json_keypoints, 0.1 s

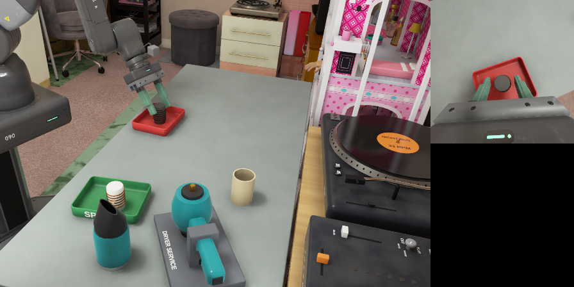R 418 244 853, 56 1 -83, 1 -100 0, 52. Camera 1101 -506 1356, -46 72 -52, 82 57 5
{"arm": {"points": [350.3, 242.7, 952.4, 417.1, 279.9, 853.1, 418.2, 207.6, 853.0]}}

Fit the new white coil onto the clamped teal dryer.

{"arm": {"points": [349.6, 242.2, 956.3, 416.6, 279.3, 857.1, 417.6, 207.0, 857.1]}}
